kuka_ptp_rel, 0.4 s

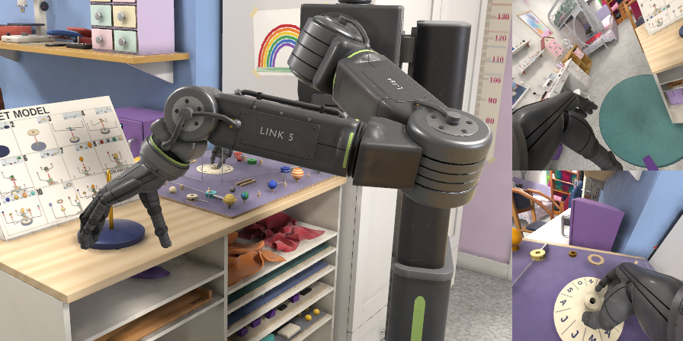R joints 11 52 -4 56 63 -33 26, 511 -599 30, 32 30 -90, 68 -74 0, 23, tips 13 14 104, 13 64 105, 5 37 62, -8 34 55, -18 32 50. L joints 115 134 -113 134 66 -62 14, 287 470 217, 0 0 -100, -99 -17 0, 81, tips 13 10 103, 18 -89 104, 3 -90 105, -11 -90 102, -24 -88 86. Torso joints 810. Base. Camera -57 1151 525, 23 -93 -27, -97 -25 2

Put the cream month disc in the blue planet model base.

R: PTP_REL {A1 0.49, A2 -0.46, A3 -0.19, A4 -1.04, A5 0.42, A6 0.41, A7 -1.06}
R: GRIP(23.8)
